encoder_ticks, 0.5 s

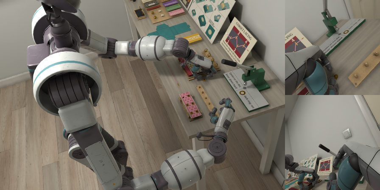R joints 10 26 -8 95 122 -45 -45, 603 -141 130, 12 94 -33, 80 10 59, 10, tips 24 37 133, 26 80 135, 9 54 93. L joints 30 34 -35 102 25 -65 23, 660 168 17, 0 0 -100, -97 26 0, 11, tips 24 -36 134, 26 -80 135, 9 -55 92. Torso joints 557. Base. Camera 189 -1028 1293, 6 69 -72, 95 -26 -17
2167,2348,1960,3124,3433,1531,1539,10,24,37,133,26,80,135,9,54,93,2390,2432,1651,3212,2338,1314,2314,11,24,-36,134,26,-80,135,9,-55,92,557,0,0,2048

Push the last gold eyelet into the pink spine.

2219,2246,2012,2954,3582,1300,1408,10,24,37,133,26,80,135,8,54,93,2390,2431,1651,3212,2338,1314,2314,11,24,-36,134,26,-80,135,9,-55,92,557,0,0,2048
